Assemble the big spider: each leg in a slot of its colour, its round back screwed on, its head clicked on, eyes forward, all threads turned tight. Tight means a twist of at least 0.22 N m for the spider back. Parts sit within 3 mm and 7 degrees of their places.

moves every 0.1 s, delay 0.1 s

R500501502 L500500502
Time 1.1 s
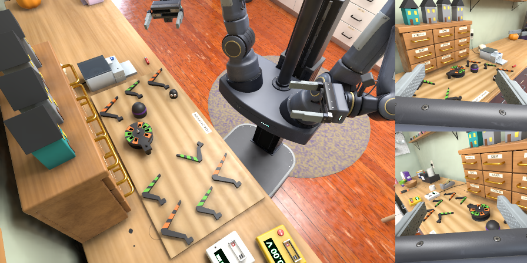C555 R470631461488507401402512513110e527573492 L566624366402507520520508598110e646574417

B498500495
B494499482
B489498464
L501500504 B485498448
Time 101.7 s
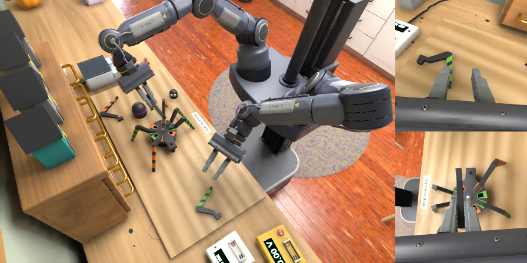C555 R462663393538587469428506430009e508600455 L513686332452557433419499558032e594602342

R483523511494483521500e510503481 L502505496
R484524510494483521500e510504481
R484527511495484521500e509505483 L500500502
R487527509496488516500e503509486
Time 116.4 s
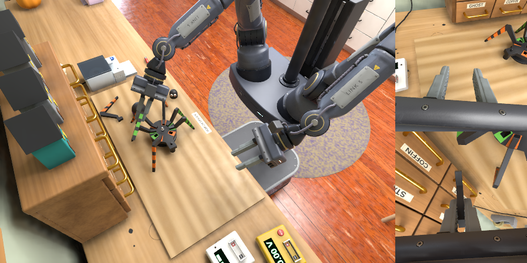C555 R456660374465574442593534487009e540586445 L530659336420557484480500598036e629574381

R499517504509517478500
R499518504509517479500
R500517505509518479500
R501517504509518478500
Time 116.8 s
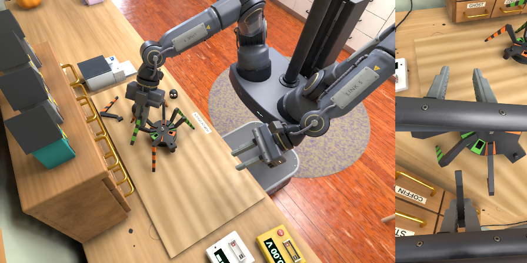C555 R455667374478589460594508466009e537598433 L530659336420557484480500598036e629574381

R501516503509517478500
R502517503509517477500
R503518503509517478500
R503520504508517478500
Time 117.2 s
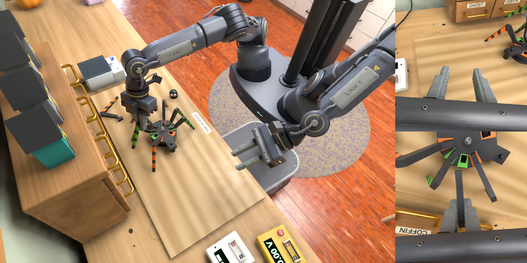C555 R455674375500597476581486444009e523611430 L530659336420557484480500598036e629574381

R504522504506513484500
R503522505503506492500
R504516503501502497500
hold
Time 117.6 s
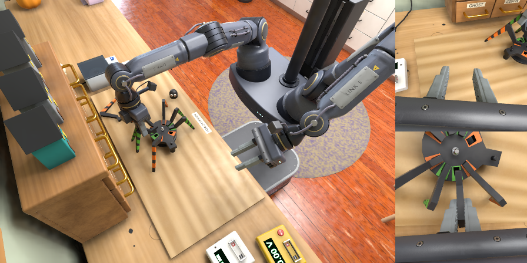C555 R456683375516597483568476431009e514621430 L530659336420557484480500598036e629574381

hold
hold
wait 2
R502500503
hold
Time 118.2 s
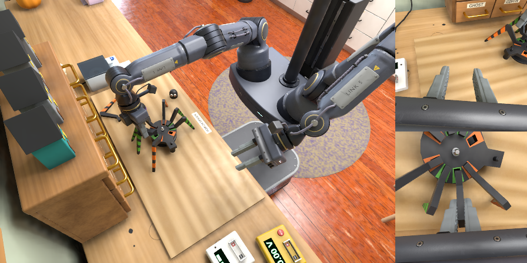C555 R456683375517597483568476431009e513622430 L530659336420557484480500598036e629574381

hold
R503504504
R503507505499500500500
R503507504
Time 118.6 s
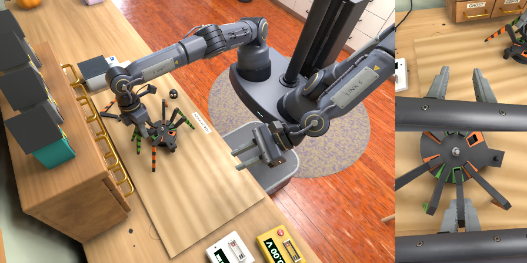C555 R456684375517597482568476431009e514622430 L530659336420557484480500598036e629574381

R503505503
R502503503
R502502504
R501501505
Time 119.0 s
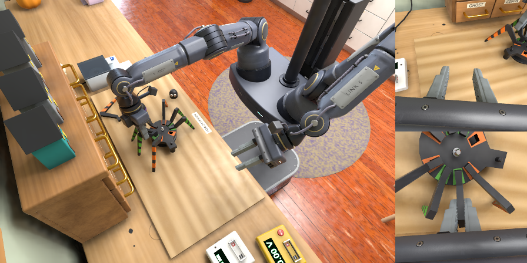C555 R456686375517597482568475431009e514622429 L530659336420557484480500598036e629574381

R501501504500500501500
R501501504501500502500
R502502503503500503500
R503502503505500506500
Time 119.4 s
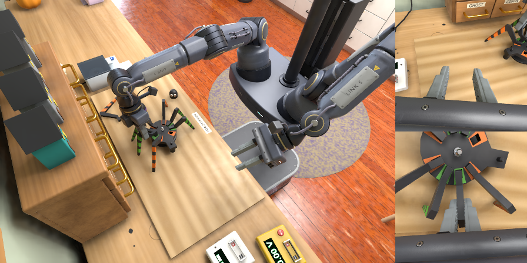C555 R456686375514598485569479430009e515622429 L530659336420557484480500598036e629574381

R504503502507500508500
R504503502508500509500
R504505501508500508500
R504506502507500506500e501525489
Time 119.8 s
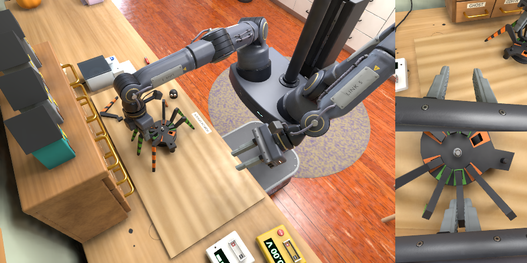C555 R457688374502600496570496429009e520623424 L530659336420557484480500598036e629574381

R503505502504500504500e499526490
R503504502502500502500
R503504503
hold
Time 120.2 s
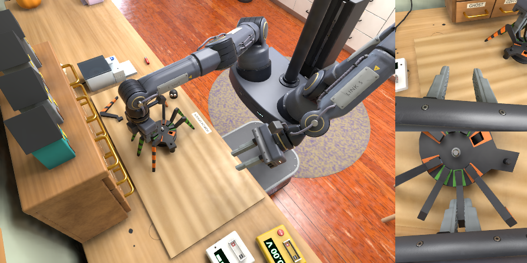C555 R457689374500600499570500429009e523627421 L530659336420557484480500598036e629574381

hold
R502502504500500500521 L500500502500500500494
hold
hold
hold
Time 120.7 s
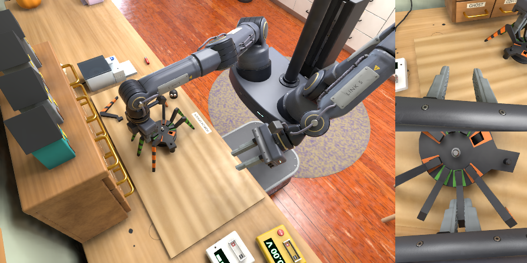C555 R457689374499600500570500429009e523627421 L530659336420557484480500598036e629574381

hold
hold
R503494504 L499499506498503501500
R502483504e490512503 L496497512496509502500
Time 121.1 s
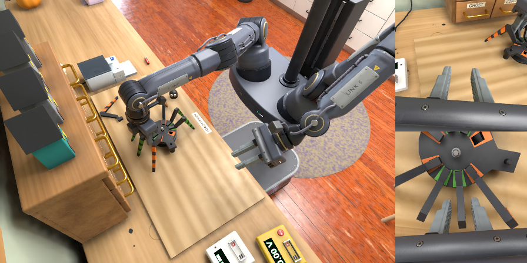C555 R457689374500600500570500429030e523627421 L530659336420557484480500598030e629574381

R501474507498494501500e494507501 L493495520493516503500
R500474514497485502500e501497501 L491493527491522504500
R498478519496478503500 L490492532489525505500
R496485522495473504500 L490491533489526506500
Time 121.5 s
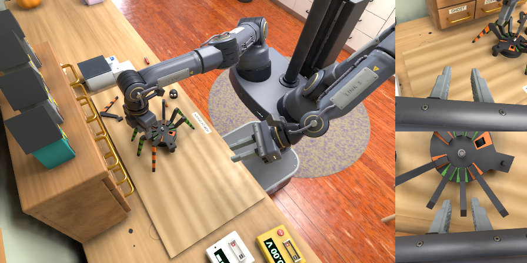C555 R456678378498600495582499443030e527622421 L526656346414552502510513599030e629574380

R495491522495471505500 L490492533489526506500
R495493522495471505500 L490492532489527505500
R496493522495471504500 L491492532489526505500
R496494523495471504500 L491492533489527505500
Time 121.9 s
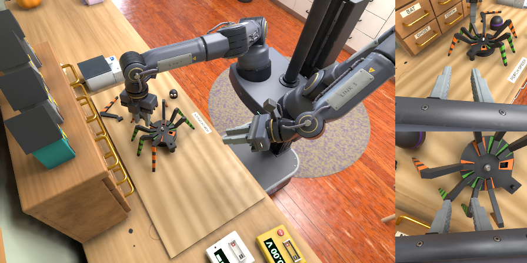C555 R454675385495599488597502476030e531613424 L523653357415548524540527587030e626575376

R497494522495471504500 L492493533490526505500
R497493522495471504500 L492493532490527506500
R497493522495471504500 L493493532489527506500
R496494522495471505500 L493493531489525505500
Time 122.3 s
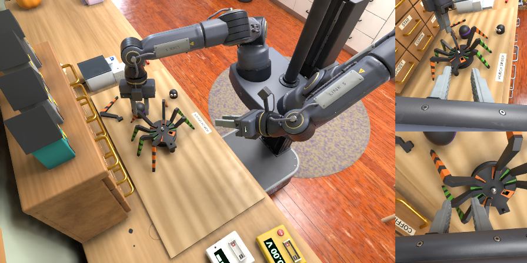C555 R452672394497598478598507517030e531605430 L519650370426546548566543561030e622577371

R496495522495471505500 L494493531489526505500
R495496522496471505500 L494494530490526505500
R494497522497471506500 L494494530489526505500
R492499521497471507500 L494494530489526505500
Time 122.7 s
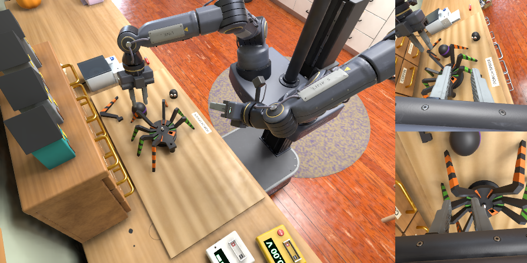C555 R450670402500596471582516555030e527600436 L517647382444551565579556525030e616579366

R490501520498472508500 L495494530489526506500
R488503519498471509500 L494494530489527506500
R487505517499472510500 L494494528490526505500
R485506517499473511500 L495495527490526505500
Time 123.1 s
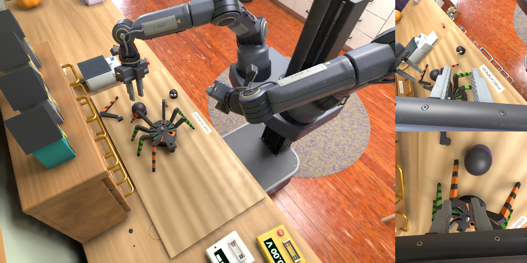C555 R445670410501595469546527584030e521598442 L514644395469559574575563480030e606581363

R483508516500473513500 L495496525490524505500
R481510515500474514500 L496496521492519504500e473511491
R480512514500474514500 L498497515495512502500
R478513513500474515500 L499499507497505501500
